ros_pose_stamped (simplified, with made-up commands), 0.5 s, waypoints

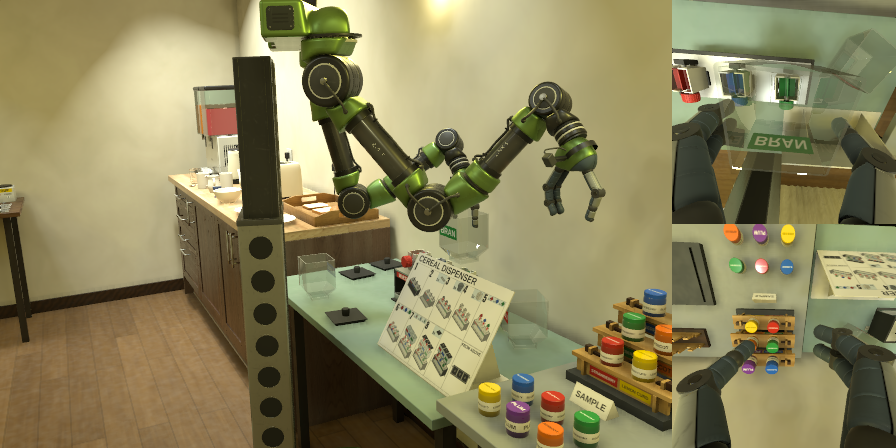R 563 -471 1220, 0 1 -100, -45 89 1, 65, tips 0 -41 145, 12 40 146, -12 40 146. L 484 97 1087, 1 3 -100, 33 -95 -2, 106, tips 0 63 146, 12 -60 147, -12 -60 147. Base. Camera -10 -1707 1494, 6 97 -22, 100 -7 -4
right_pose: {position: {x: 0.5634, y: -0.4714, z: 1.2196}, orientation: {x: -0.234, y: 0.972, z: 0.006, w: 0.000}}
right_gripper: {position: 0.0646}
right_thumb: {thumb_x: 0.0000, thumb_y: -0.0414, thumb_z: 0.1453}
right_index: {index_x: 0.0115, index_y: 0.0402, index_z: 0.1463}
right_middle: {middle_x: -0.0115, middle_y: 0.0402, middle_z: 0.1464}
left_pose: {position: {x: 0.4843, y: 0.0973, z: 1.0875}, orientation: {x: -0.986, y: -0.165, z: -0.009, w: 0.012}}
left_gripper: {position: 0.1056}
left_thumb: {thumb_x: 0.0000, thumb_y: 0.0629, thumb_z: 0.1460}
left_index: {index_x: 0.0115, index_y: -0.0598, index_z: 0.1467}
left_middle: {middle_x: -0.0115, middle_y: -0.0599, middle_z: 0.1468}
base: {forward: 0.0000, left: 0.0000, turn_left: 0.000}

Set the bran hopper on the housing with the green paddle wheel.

right_pose: {position: {x: 0.5632, y: -0.4713, z: 1.2197}, orientation: {x: -0.234, y: 0.972, z: 0.006, w: 0.001}}
right_gripper: {position: 0.0648}
right_thumb: {thumb_x: 0.0000, thumb_y: -0.0413, thumb_z: 0.1454}
right_index: {index_x: 0.0115, index_y: 0.0405, index_z: 0.1463}
right_middle: {middle_x: -0.0115, middle_y: 0.0405, middle_z: 0.1464}
left_pose: {position: {x: 0.4846, y: 0.0910, z: 1.0708}, orientation: {x: -0.984, y: -0.176, z: -0.003, w: 0.002}}
left_gripper: {position: 0.0909}
left_thumb: {thumb_x: 0.0000, thumb_y: 0.0451, thumb_z: 0.1488}
left_index: {index_x: 0.0115, index_y: -0.0406, index_z: 0.1478}
left_middle: {middle_x: -0.0115, middle_y: -0.0399, middle_z: 0.1478}
